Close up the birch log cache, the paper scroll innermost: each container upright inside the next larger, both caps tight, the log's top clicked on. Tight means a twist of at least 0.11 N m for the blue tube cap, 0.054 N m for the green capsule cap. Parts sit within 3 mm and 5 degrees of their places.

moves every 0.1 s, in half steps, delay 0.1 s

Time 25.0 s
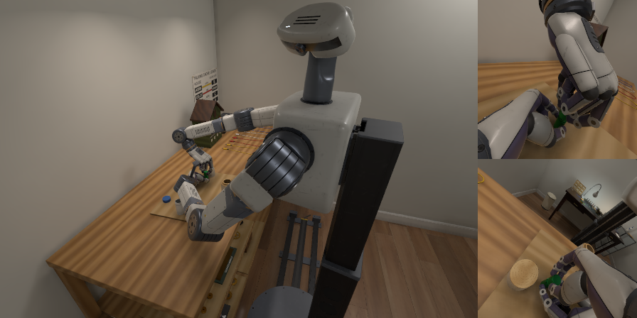C529 R454659500499600500594501467013t515534624i524560625m505562626r490543556l478542551e506589498 L454669499562557554565500424007t515469624i515438625m507455563r490458556l478458551e473630380

R501506502
R501506502t500521492i497490496m500487494
Rt501523491i497488496m500486494
Rt501526489i497487496m500485493
Rt502528487i497487495m500484492
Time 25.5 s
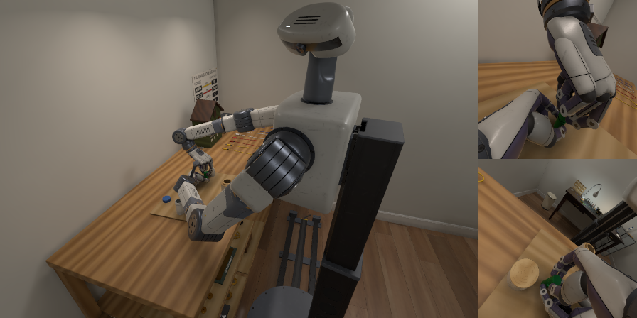C529 R454659500500600500594500467012t515534624i524560625m505562625r490543556l478542551e506589498 L454669499562557554565500424007t515469624i515438625m507455563r490458556l478458551e473630380

Rt502528488
R500500500i497486495
R500488500
R500480500
R499478503t501521492i498490496m500487494
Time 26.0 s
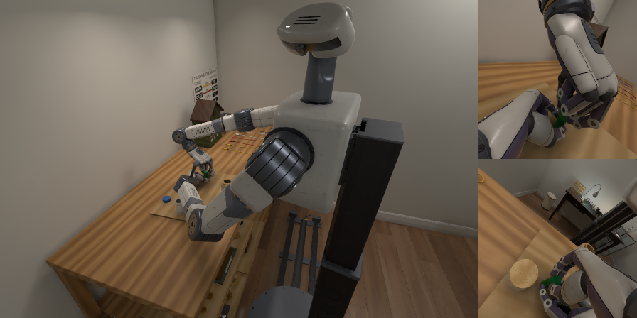C529 R454657500499600500594501467012t515534624i524560625m505562625r490543556l478542551e506588499 L454669499562557554565500424007t515469624i515438625m507455563r490458556l478458551e473630380

R500486500t500518493i498491497m501489495
hold
R500498500
hold
Rt502520493
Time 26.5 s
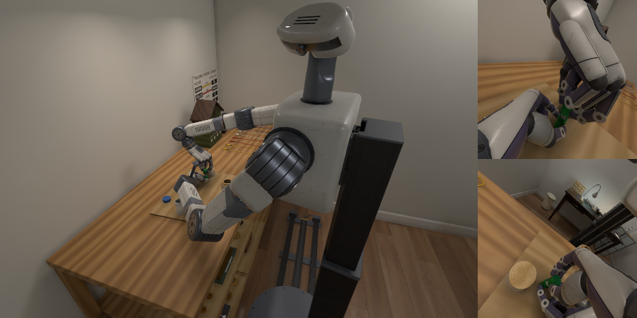C529 R454655500499600500594501467013t514533624i524560625m507562625r490543556l478542551e507587500 L454669499562557554565500424007t515469624i515438625m507455563r490458556l478458551e473630380

R500502500 Lt500494499i501507498r500499500
R500508500
R502514499499500498500
R502514499
R500512500
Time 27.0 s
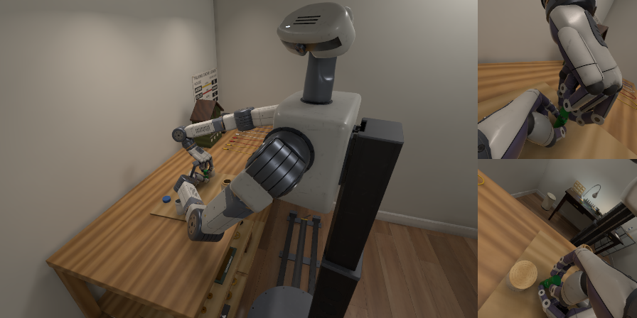C529 R455657500500600500594500467013t514533624i524560625m507562625r490543556l478542551e506588499 L454669499562557554565500424007t515469624i516438625m507455563r490457556l478458551e473630380

R500512500t504520493m499488495
R501510502
R501508502
R500506500
Rt502522492i498490496
